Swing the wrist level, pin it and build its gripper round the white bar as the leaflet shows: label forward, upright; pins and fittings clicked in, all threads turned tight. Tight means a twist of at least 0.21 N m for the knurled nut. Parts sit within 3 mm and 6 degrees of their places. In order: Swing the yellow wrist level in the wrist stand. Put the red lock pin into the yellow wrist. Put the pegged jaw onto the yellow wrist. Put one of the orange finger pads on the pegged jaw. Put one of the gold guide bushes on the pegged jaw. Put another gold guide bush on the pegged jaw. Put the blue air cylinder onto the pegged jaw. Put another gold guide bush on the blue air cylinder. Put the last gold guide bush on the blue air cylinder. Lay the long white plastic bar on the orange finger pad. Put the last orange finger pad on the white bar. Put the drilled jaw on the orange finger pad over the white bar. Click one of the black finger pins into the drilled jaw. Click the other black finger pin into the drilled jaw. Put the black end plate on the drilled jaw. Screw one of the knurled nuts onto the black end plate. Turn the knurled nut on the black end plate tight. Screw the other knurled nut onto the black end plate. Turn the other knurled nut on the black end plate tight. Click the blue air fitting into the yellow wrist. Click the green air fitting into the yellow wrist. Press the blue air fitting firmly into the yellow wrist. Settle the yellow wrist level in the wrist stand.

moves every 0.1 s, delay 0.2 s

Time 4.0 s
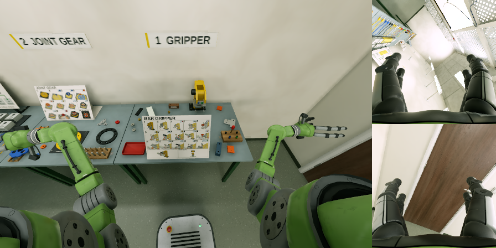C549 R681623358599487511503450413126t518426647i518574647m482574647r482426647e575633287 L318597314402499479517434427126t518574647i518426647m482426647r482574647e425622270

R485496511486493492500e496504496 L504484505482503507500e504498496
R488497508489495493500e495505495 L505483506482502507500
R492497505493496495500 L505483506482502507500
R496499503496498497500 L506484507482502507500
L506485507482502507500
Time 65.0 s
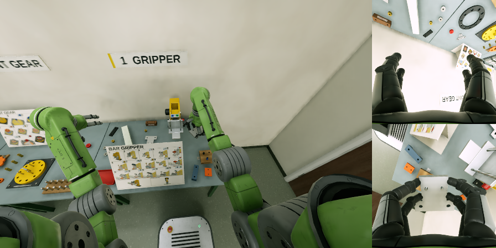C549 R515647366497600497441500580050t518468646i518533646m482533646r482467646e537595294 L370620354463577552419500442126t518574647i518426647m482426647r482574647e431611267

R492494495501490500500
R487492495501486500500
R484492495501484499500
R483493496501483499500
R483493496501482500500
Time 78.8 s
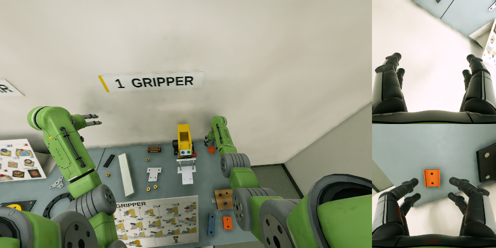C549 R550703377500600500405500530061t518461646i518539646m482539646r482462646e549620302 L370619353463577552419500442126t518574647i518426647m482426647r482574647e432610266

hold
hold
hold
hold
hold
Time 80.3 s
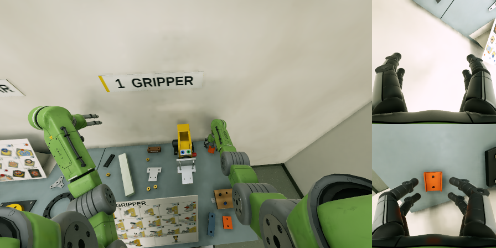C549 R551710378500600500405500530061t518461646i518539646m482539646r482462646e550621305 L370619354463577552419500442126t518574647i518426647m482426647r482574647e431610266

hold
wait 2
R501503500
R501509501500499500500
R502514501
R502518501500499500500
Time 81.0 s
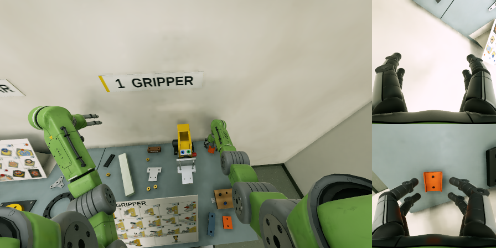C549 R551711378500600500405500530061t518461646i518539646m482539646r482462646e550621305 L370619354463577552419500442126t518574647i518426647m482426647r482574647e431610266

R502517500
R501514499
R500509499
R500505499
hold
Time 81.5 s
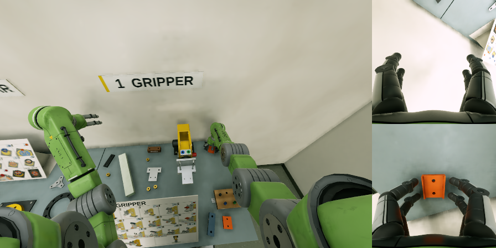C549 R552720378500600499404500529061t518461646i518539646m482539646r482462646e550617312 L370619354463577552419500442126t518574647i518426647m482426647r482574647e431610266

hold
hold
Rt500506500i500495500m500495500r500505500
Rt500511500i500489500m500489500r500511500
Rt500504500i500493500m500492500r500507500
Rt500515496i500476494m500476494r500524494
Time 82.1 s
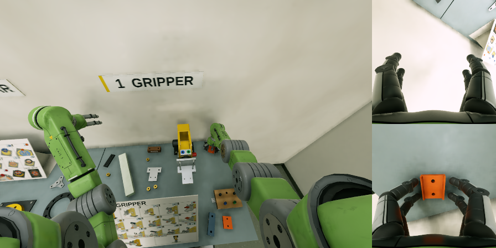C549 R552721379500600500404500529059t518463646i518538646m482538646r482462646e550615315 L370619354463577552419500442126t518574647i518426647m482426647r482574647e432610266

Rt500528490i500460484m500461484r500540484
Rt500535484i500453475m500453475r500549474
Rt500534485i500455477m500455477r500547476
Rt500531487i500457479m500457479r500544479
Rt500529488i500459481m500459481r500541481
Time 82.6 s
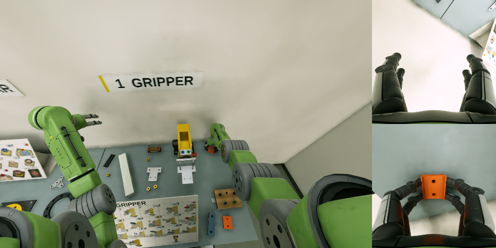C549 R552721379500600500404500529041t518471646i518529645m482528645r482471645e550615315 L370619354463577552419500442126t518574647i518426647m482426647r482574647e431610266

Rt500527489i500460482m500461482r500540482
Rt500527490i500461483m500462483r500539483
Rt500526490i500462484m500462484r500538484
R500498497
R501495497i500463484m500463484
R501491498t500526491
R500485499
R500483498
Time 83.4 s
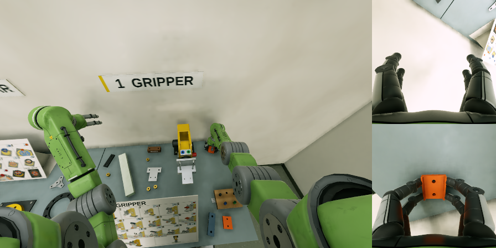C549 R552720378500600500404500529041t518471645i518529645m482528645r482471646e550616313 L370619354463577552419500442126t518574647i518426647m482426647r482574647e431610266

R500484498
R500487498t500525491i500464485m500464485r500537485
R500491499
R501495499
R501497499
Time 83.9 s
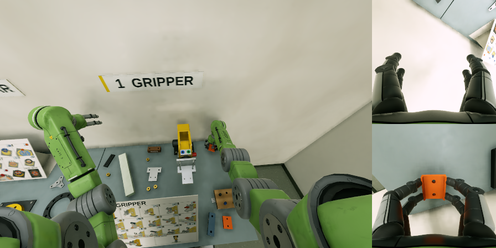C549 R552713379500600500404500529041t518471646i518529645m482528645r482471646e550619308 L370619354463577552419500442126t518574647i518426647m482426647r482574647e431610266

hold
R500499499
hold
hold
hold
R499493496501498500500
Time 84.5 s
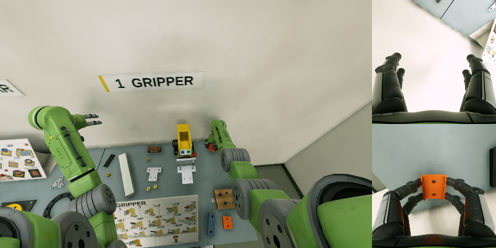C549 R552712379500600500404500529041t518471646i518529645m482528645r482471646e550619307 L370619354463577552419500442126t518574647i518426647m482426647r482574647e431610266

R497484493502495500500
R494471489505490499500
R492460484506486498500
R490454481507483497500
R490452481507482497500
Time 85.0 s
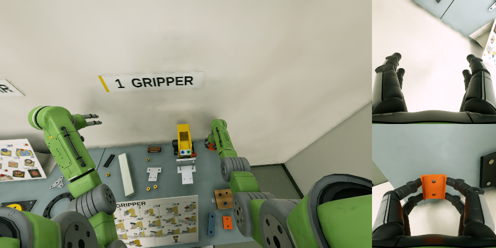C549 R550704375501600505402500519041t518471646i518529645m482528645r482471646e549622299 L370619354463577552419500442126t518574647i518426647m482426647r482574647e431610266

R490451482507482497500
R490451483507482497500
R490451483507482497500
R490451482507482497500
R490451481507482497500
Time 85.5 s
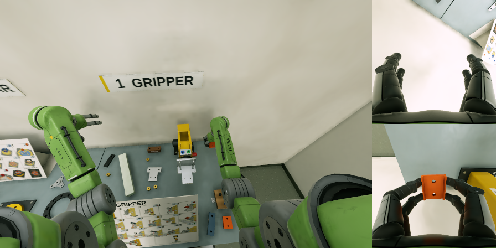C549 R545678367503598520401505487041t518471646i518529645m482528645r482471646e547625279 L370619354463577552419500442126t518574647i518426647m482426647r482574647e431610267

R490452481507482497500
R489454479506482497500
R488458477506482498500
R486462474506481498500
R484466471505481498500
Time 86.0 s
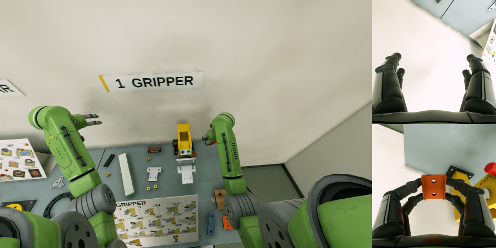C549 R539653357500594534411515458041t518471646i518529645m482528645r482471646e547623266 L370619354463577552419500442126t518574647i518426647m482426647r482574647e431610267

R482471468504481498500
R480476465503481498500
R478481461503480499500
R476485458502480499500
R474490456501480499500e509500472
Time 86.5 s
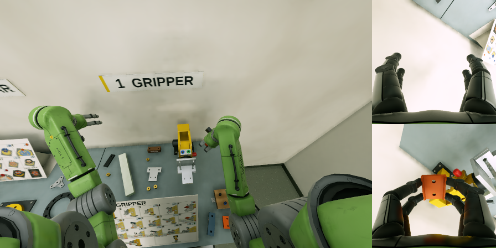C549 R529637341490591541430523432041t518471646i518529645m482528645r482471646e548621253 L370619354463577552419500442126t518574647i518426647m482426647r482574647e431610267

R473495454500480499500
R473500453499480499500
R473502454498481498500
R474506457497481497500
R477509460495481495500
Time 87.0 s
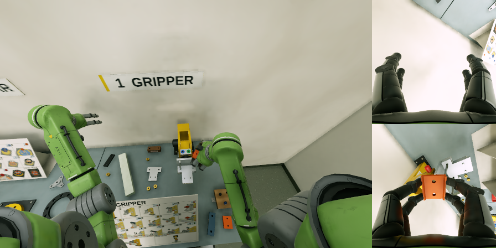C549 R515633318479590537459527413041t518471646i518529645m482528645r482471646e553620238 L370618355463577552419500442126t518574647i518426647m482426647r482574647e431609267

R480512466493482493500
R483514473491484492500
R487517481490486491500
R491519486489488489500
R494520492489490488500
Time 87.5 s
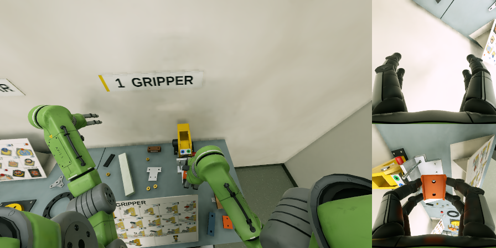C549 R504639300481596521491519402041t518471646i518529645m482528645r482471646e560617236 L370618355463577552419500442126t518574647i518426647m482426647r482574647e431609267

R497519496490492489500
R499514499492494492500
R500508499495496495500
R501503499
Re496509504
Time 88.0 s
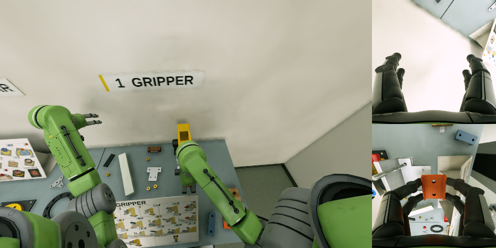C549 R502648297498600502508502400041t518471646i518529645m482528645r482471646e554612243 L370619355463577552419500442126t518574647i518426647m482426647r482574647e431609267

hold
R501500499500500500500
hold
hold
hold
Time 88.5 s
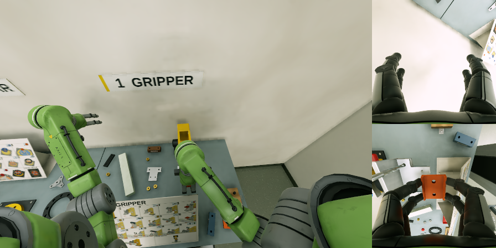C549 R502649297499600501509501400041t518471646i518529645m482528645r482471646e553612244 L370618355463577552419500442126t518574647i518426647m482426647r482574647e431609267

hold
hold
hold
R501500499
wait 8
R501505499
R501510499
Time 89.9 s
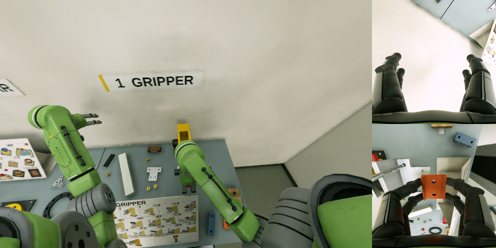C549 R502649297499600501509501400041t518471646i518529645m482528645r482471646e553612244 L370619355463577552419500442126t518574647i518426647m482426647r482574647e431609267

R501517499
R501522499
R501520499
R500515499
R501510499
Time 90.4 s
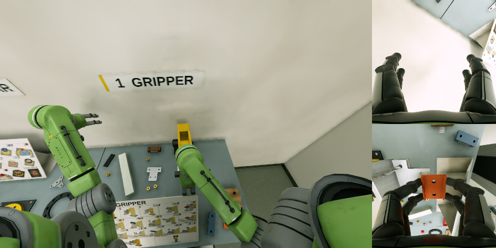C549 R502656297499600500509501400041t518471646i518529645m482528645r482471646e554617244 L370619355463577552419500442126t518574647i518426647m482426647r482574647e431609267

R501508498
hold
hold
hold
hold
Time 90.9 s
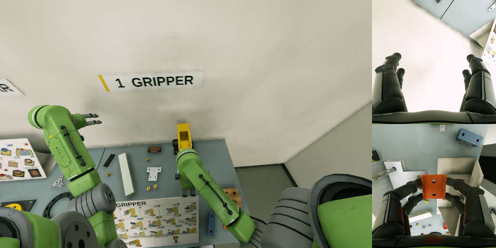C549 R502662297499600500509500400041t518471646i518529645m482528645r482471646e554620243 L370619354463577552419500442126t518574647i518426647m482426647r482574647e431609267

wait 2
R501500506
R500501513
R500502519
R500502521
R501503515
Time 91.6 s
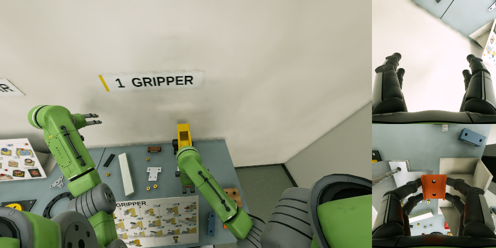C549 R502662301499600500509501400041t518471646i518529645m482528645r482471646e552621245 L370618355463577552419500442126t518574647i518426647m482426647r482574647e431609267

R501505506
R501506500t501525491i499464485m499464485r499537484
R501505498
R501506498
R500505499
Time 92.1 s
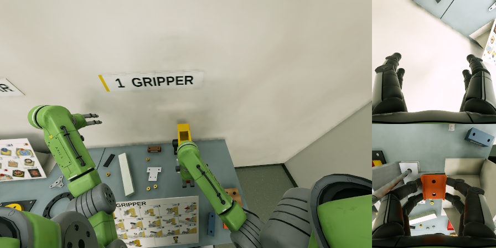C549 R502665306499600500509500400041t519471646i518529645m482528645r482471646e549622248 L370619354463577552419500442126t518574647i518426647m482426647r482574647e431609267

R500503499
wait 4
R501501499t500513497i499480495m499481495r499520495
Rt500501500i500499500m500499500r500501500
Rt500499500i500501500m500501500r500499500
Rt500499500i500501500m500501500r500499500
Rt500498500i500501500m500501500r500499500
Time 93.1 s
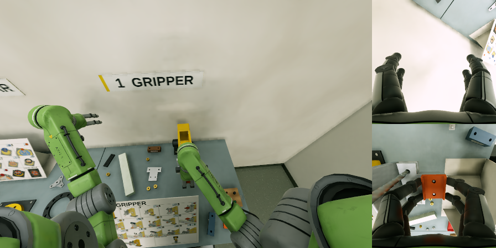C549 R502666306499600501509501400044t519470646i518530646m482530646r482470646e550624248 L370619355463577552419500442126t518574647i518426647m482426647r482574647e431609267

Rt500497500i500502500m500502500r500498500
Rt500494500i500505500m500505500r500494500
Rt500493501m500506501r500492501
Rt500493501i500503501m500504501r500492501
Rt500494501r500493502
hold
Rt499498500
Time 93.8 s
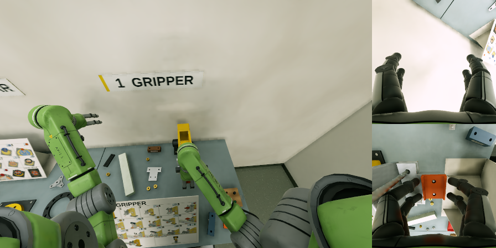C549 R502666306499600501509501400057t519463646i518536646m482537647r482464646e550624248 L370619355463577552419500442126t518574647i518426647m482426647r482574647e431609267

Rt500502500
Rt500503500
Rt500503500r500495501
R501497499 L499499496500499500500
R501490499 L497499491500498500500
R500478499r500499500 L492500481500496500500
R501466499r500503499 L486500469500493500500
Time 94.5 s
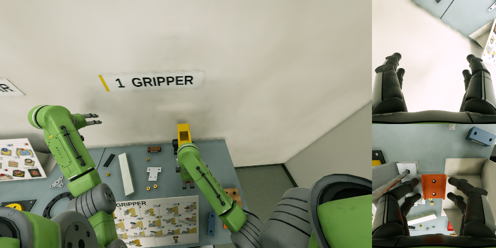C549 R502666306499600501509501400058t518462647i518537647m482537647r482461647e550623248 L369619354463577552419500442126t518574647i518426647m482426647r482574647e431609267

R501464492500501500500r500504499e499480501 L482500460500491500500e501509484
R502474481500503500500e505487494 L480500456500490500500e501511484
R503486479499508500500e507495492 L479501454500490500500e503508485
R502495488499514500500e504499496 L479501454500489500500e503505485
R501500496499518500500t500506500i500494500m500494500r500505500e501499499 L479501456500489500500
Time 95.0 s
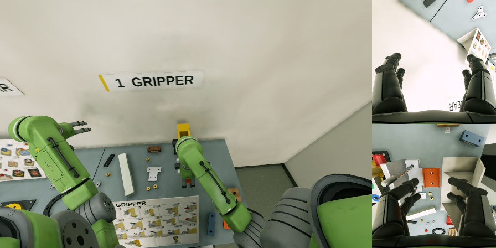C549 R502651303499600501507501400058t518463647i518536647m482537647r482462647e550615247 L361619338456577547427500432126t518574647i518426647m482426647r482574647e432612260

R501500500499519500500t500511500i500490500m500489500r500511500e500498500 L480501460499490501500
R500500500500519500500t500505499i500493499m500493499r500507499 L484501467499492501500
R498500499500519500500t500516495i500476493m500476493r500524493e499500502 L489501476500494500500
R495500499500519500500t500503500i500497500m500497500r500503500 L494499486
R493500500500520500500t500507499i500491498m500490498r500509498 L498499494
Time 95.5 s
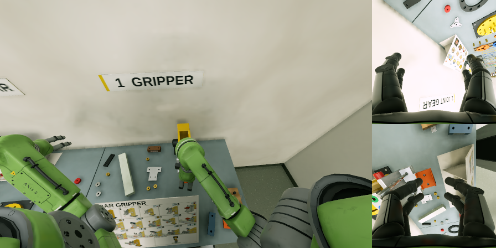C549 R502650300499600501476500403042t518471647i518529647m482529647r482470646e551614246 L350619316449576539440500420126t518574647i518426647m482426647r482574647e434614253

R490499500500519500500t500496502i500508503m500508503r500493503
R488499500500519500500
R486500500500519501500
R484500500500519501500
R483500500500519500500
